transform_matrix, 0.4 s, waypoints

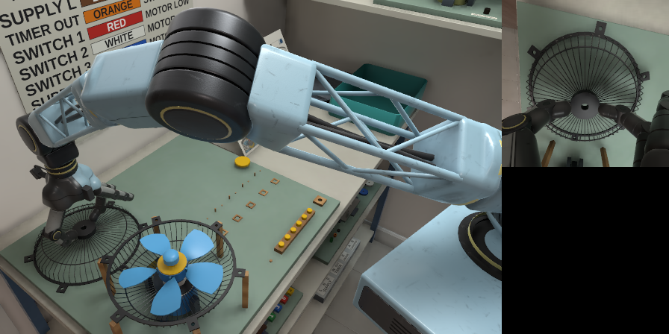R 729 497 68, 0 0 -100, 42 -91 0, 42, tips 0 -35 158, 30 126 156, 0 31 160, -30 124 157. Base. Camera -1 584 763, 61 -49 -63, -61 -79 2
matrix: 0.908 0.419 0.003 0.729 0.419 -0.908 -0.001 0.497 0.003 0.002 -1.000 0.068; gripper: 0.042; thumb: 0.000 -0.035 0.158; index: 0.030 0.126 0.156; middle: 0.000 0.031 0.160; ring: -0.030 0.124 0.157
base: 0.000 0.000 0.000

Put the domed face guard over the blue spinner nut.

matrix: 0.909 0.417 0.003 0.729 0.417 -0.909 0.000 0.498 0.003 0.002 -1.000 0.087; gripper: 0.027; thumb: 0.000 -0.022 0.152; middle: 0.000 0.010 0.150; ring: -0.030 0.125 0.157
